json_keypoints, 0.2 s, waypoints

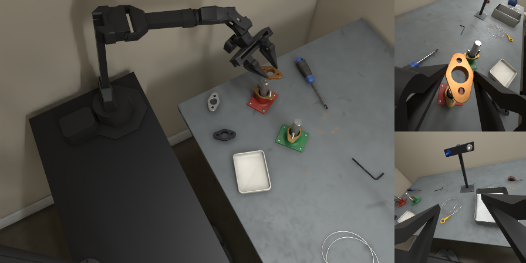R 262 -477 318, 88 22 -42, 24 -97 -1, 66. L 534 253 185, 28 -73 -62, -94 -35 -2, 41. Camera 140 -240 1086, 11 42 -90, 89 -44 -9
{"right": {"points": [156.8, -503.7, 368.0, 251.9, -435.0, 318.0, 272.8, -518.4, 317.1]}, "left": {"points": [500.1, 340.5, 259.7, 504.9, 242.4, 184.3, 562.2, 263.5, 185.3]}}

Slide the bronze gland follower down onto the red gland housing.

{"left": {"points": [508.8, 351.8, 253.2, 504.2, 257.8, 173.5, 558.7, 272.9, 172.6]}}
